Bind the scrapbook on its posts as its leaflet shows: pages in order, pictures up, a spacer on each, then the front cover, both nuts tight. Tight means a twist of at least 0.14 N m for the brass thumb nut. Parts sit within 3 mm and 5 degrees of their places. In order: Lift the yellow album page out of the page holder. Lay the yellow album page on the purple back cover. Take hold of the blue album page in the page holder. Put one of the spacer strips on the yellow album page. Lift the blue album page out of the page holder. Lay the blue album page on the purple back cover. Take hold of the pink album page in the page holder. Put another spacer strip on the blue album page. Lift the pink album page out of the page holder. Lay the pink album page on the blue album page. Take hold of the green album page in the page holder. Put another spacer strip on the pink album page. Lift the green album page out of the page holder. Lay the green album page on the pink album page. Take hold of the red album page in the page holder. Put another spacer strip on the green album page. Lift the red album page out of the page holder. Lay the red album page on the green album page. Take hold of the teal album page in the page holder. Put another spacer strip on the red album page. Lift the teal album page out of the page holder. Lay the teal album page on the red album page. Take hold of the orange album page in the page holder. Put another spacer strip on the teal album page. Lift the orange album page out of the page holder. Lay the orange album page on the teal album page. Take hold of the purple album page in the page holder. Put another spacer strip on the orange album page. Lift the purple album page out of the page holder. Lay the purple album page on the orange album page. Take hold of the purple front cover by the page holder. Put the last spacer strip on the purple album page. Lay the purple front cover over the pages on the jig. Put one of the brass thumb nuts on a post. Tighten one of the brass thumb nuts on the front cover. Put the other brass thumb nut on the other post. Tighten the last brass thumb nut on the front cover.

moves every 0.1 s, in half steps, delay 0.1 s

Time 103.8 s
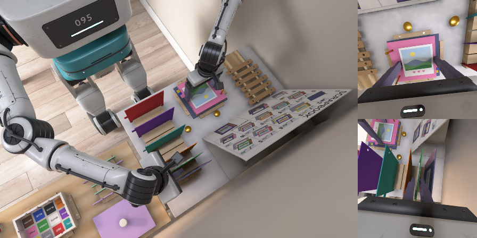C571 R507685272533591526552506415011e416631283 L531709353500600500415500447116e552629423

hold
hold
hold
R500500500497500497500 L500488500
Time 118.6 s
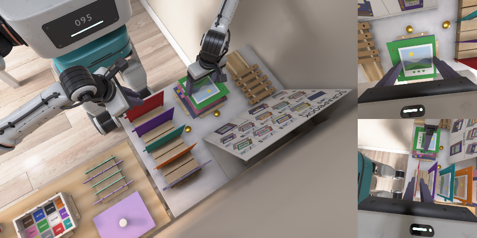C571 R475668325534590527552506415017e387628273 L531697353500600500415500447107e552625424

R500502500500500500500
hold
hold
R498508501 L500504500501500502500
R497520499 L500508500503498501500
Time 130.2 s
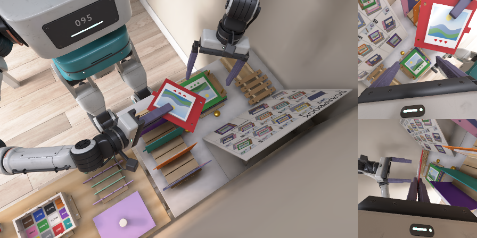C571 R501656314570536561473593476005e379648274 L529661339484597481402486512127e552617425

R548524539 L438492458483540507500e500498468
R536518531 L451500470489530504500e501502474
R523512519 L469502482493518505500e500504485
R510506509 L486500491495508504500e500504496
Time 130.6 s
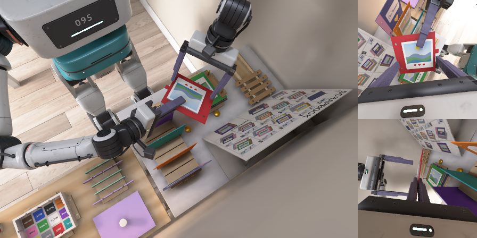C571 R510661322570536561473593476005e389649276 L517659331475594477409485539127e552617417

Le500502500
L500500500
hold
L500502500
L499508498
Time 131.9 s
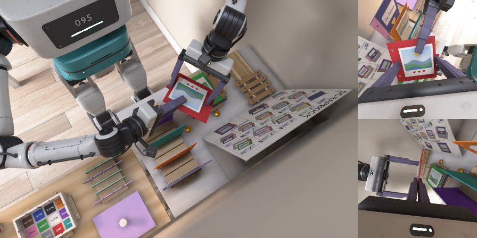C571 R511661322570537561473593476005e390650276 L515665329472593475410484542122e552619416

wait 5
R500498500502500499515
hold
hold
hold
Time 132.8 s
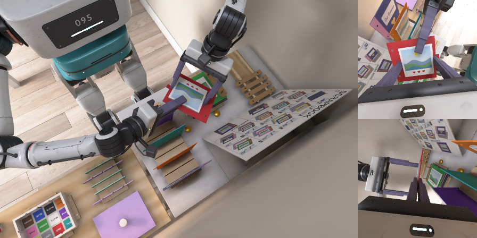C571 R511662322570536561473593476005e390650276 L515665329472593475410484542107e552619416

hold
hold
hold
hold
R494500496
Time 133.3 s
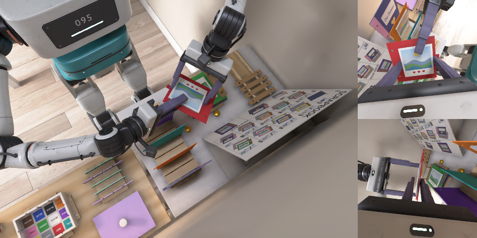C571 R511661322571536561473593476020e390650276 L515665329472593475410484542107e552619416

R487494488
R473488476497498499500 L503500503
R459480462496496500500 L509504507
R453480456487490499497e468480491 L517512515502494499500
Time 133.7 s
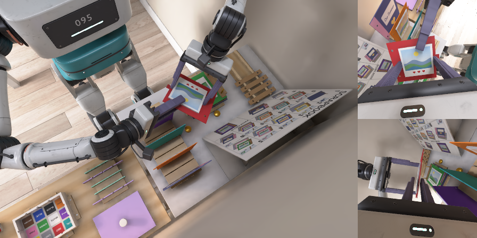C571 R508660320570536561473593476020e387650276 L515665329472593475410484542107e552620416

R454484454473478496497e486470491 L525520526506484498500
R462494457458466493500e512464493 L532534537511470496500
R475504463445456492500e539456495 L535548546519452493500
R485512467435448489500e553446498 L536558553527436492500
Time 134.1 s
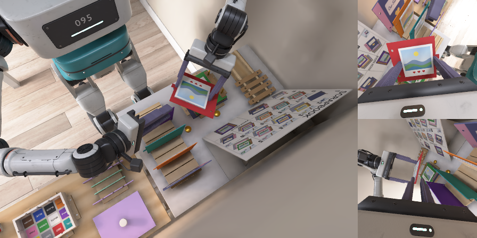C571 R498657310562546563482587455020e384644274 L521670334477594476406485529107e552621422

R487516467429446489500e555446502 L534562558531426490500
R488516464429446489500e552448505 L530564555530426488500
R490514463429446489500e543446507 L524566551528432489500
R492516462434448490500 L517562538520446492500
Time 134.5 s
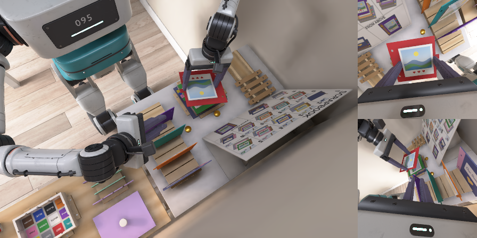C571 R495659302543572555515554417017e395633274 L528683346494599489403491475107e552622426

R493522466441454491500 L512554525513464495500
R495528472454464492500 L505542513507482497500
R497530482470476495500 L501528504
R498530490483488496500 L500514500e500494500
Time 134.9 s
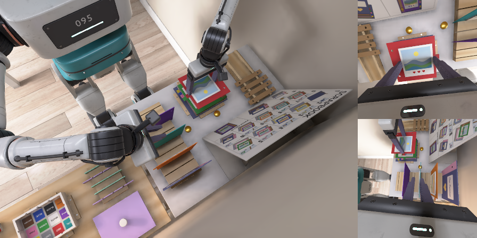C571 R493664295534588532548513413017e399626275 L531695352500600500415500448107e552625424

R499526496493496498500 L500504500500500500500e500492500
R500516500
R500506500500500500500
hold
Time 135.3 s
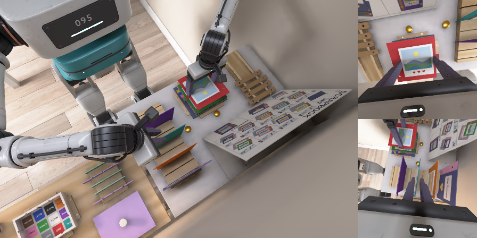C571 R493669294533590527553506415017e398628275 L531697352500600500415500447107e552624424

hold
hold
R501508502 L500502500
R501520502 L500506500
R501538502 L503514501500498500500
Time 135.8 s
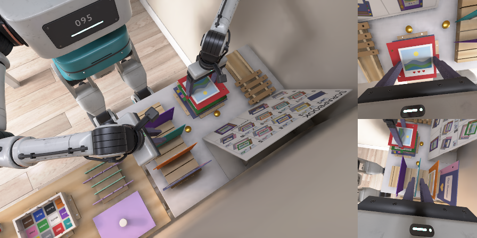C571 R493671294533590527553506415017e398628275 L531698352500600500415500448107e552625424

R501550502 L501520502
R499554503500502500500 L500530500
R497550503 L500538500
R499536503 L500530500
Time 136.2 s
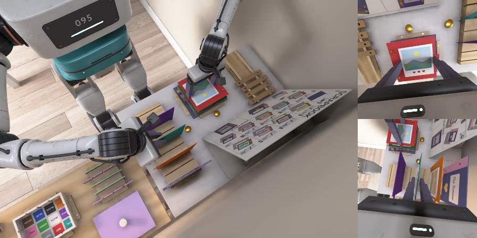C571 R493681295533590527552506415017e397634275 L531703352500600500415500447107e552626424

R501520502 L500516500500500500510
R500510500 L500506500500500500509
L500502500
hold
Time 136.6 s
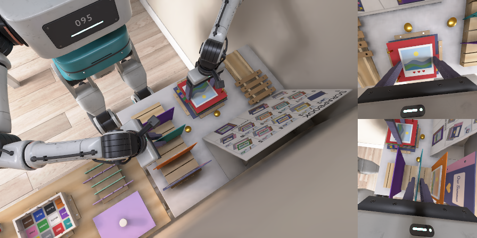C571 R493685295533590527552506415017e396637275 L531706353500600500415500447113e552628423

R500498500500500500483
L500500500
R500500500
hold
hold
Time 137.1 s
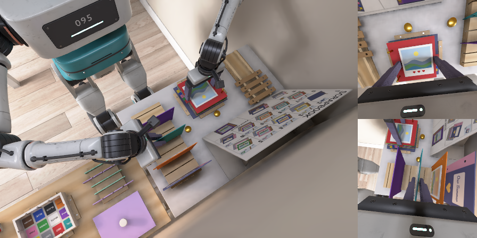C571 R493685295533590527552506415006e396637275 L531706353500600500415500447116e552628424

hold
hold
hold
R499500503495500498500e490494497 L500488500
R496500506491500495500e485490495 L503474501500498500495
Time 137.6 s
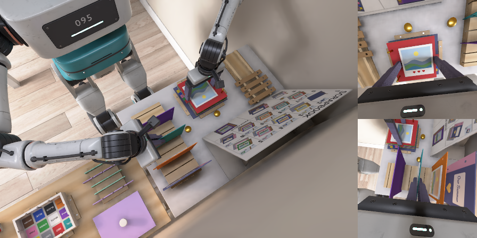C571 R493685295533590528552507415005e396637275 L531706353500600500415500447116e552628423

R496500506491500495500 L512462504499490503500
R497498503495500498500 L527458509497478503480
R501492502497500499500 L548462518493458505500
R500480500 L568472525492440507478
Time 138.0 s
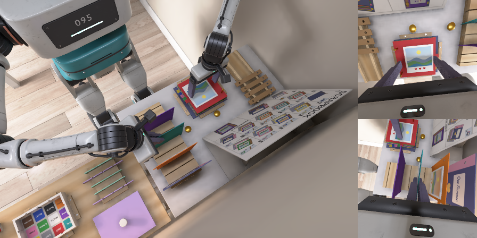C571 R492685296536591523553501415005e394635274 L534699354499600499420498440099e552626427

R500462500 L585486531488428509500
R500448500 L597496533486420508482
R503434501 L602502535485416506500
R501426502 L604502534486416501482
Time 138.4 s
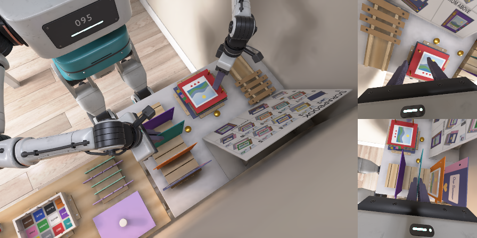C571 R492678296536590522552500415005e394632274 L551695360496599489461488409059e549627442

R500422500 L605500536485416500500
R500420500 L602502535484420498488
R500420500e509456505 L589512529486430497500
R500424500e509454507 L570524524490444495500
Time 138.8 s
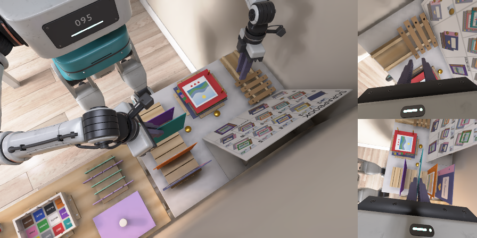C571 R492661296536590522552500415005e397624275 L574696368506597477522476405028e544628453

R500432500e507458508 L545534517494464496500
R500442500e512468508 L524536508497482497500
R500458500 L510532503499492498500
R500474500 L503522501500498500497
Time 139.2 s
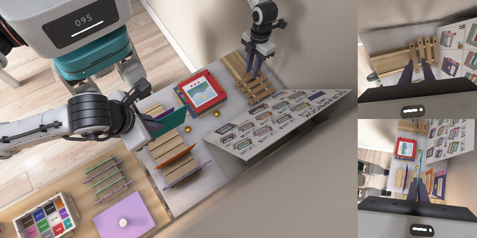C571 R492646296536591522553500415005e399615276 L585702371514596475549471418028e543629456

R500488500
R500496500 L500504500
hold
hold
